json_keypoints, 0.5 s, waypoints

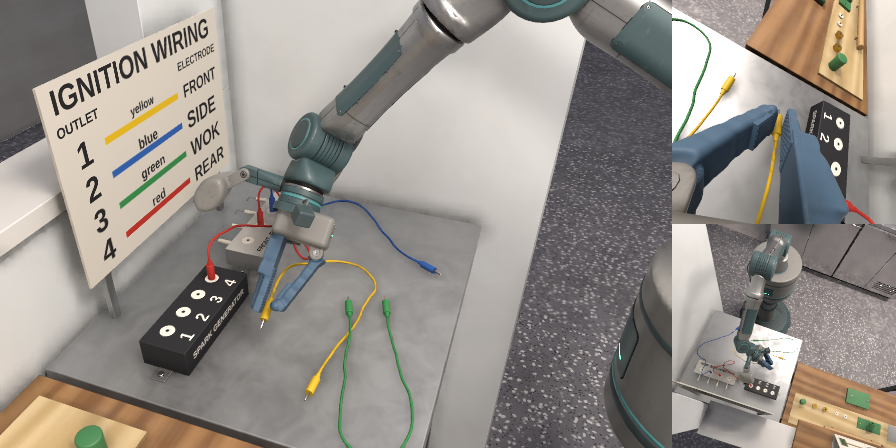R 628 315 943, -5 70 -71, 94 28 21, 10. Camera 221 803 1499, 42 -72 -55, -86 -52 1
{"arm": {"points": [634.1, 230.6, 1028.0, 614.0, 310.7, 939.6, 641.9, 318.9, 945.7]}}

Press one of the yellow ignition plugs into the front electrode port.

{"arm": {"points": [696.6, 208.7, 1095.3, 680.0, 242.3, 980.9, 693.4, 256.6, 984.9]}}
